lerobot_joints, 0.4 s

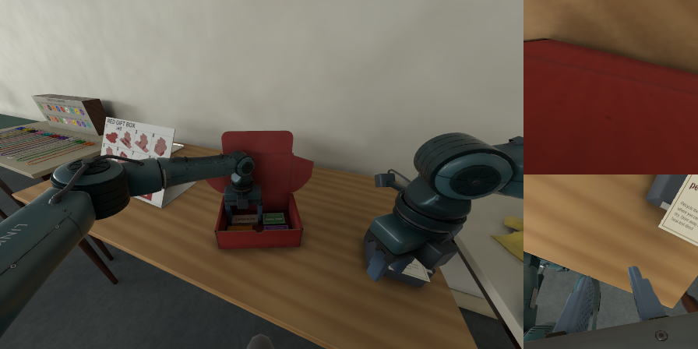R joints 128 64 -113 138 110 -86 56, 294 -221 940, 0 0 -100, 26 -97 0, 39. L joints 91 12 -104 65 97 -78 54, 555 55 802, 0 -1 -100, 3 -100 1, 88. Torso joints 296. Base. Camera 119 -1 1246, 85 0 -53, -1 -100 0
{"right_j1.pos": 128.4, "right_j2.pos": 63.6, "right_j3.pos": -112.6, "right_j4.pos": 138.3, "right_j5.pos": 109.8, "right_j6.pos": -86.1, "right_j7.pos": 55.5, "right_grip.pos": 36, "left_j1.pos": 90.9, "left_j2.pos": 12.0, "left_j3.pos": -104.1, "left_j4.pos": 64.6, "left_j5.pos": 97.0, "left_j6.pos": -77.6, "left_j7.pos": 53.6, "left_grip.pos": 80, "t1.pos": 295.8, "forward.pos": 0.0, "left.pos": 0.0, "turn_left.pos": 0.0}

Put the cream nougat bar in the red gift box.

{"right_j1.pos": 128.4, "right_j2.pos": 63.6, "right_j3.pos": -112.5, "right_j4.pos": 138.3, "right_j5.pos": 110.0, "right_j6.pos": -86.2, "right_j7.pos": 55.5, "right_grip.pos": 36, "left_j1.pos": 90.9, "left_j2.pos": 11.9, "left_j3.pos": -104.6, "left_j4.pos": 64.7, "left_j5.pos": 97.1, "left_j6.pos": -76.9, "left_j7.pos": 53.8, "left_grip.pos": 94, "t1.pos": 295.0, "forward.pos": 0.1, "left.pos": 0.2, "turn_left.pos": 0.0}
